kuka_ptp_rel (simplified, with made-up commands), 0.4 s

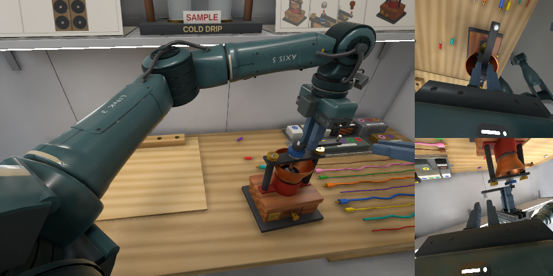R joints 81 48 -78 96 -61 34 -37, 560 -63 1009, 36 86 -37, -92 39 1, 14. L joints 100 16 -87 70 -83 99 9, 536 64 983, 0 0 -100, -72 -70 0, 13. Torso joints 310. Base. Head 35 35. Camera 102 50 1255, 67 46 -58, 57 -82 0

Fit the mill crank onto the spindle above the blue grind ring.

L: PTP_REL {A1 0.01, A2 -0.04, A3 -0.02, A4 -0.03, A5 0.00, A6 0.05, A7 0.01}
L: GRIP(43.3)
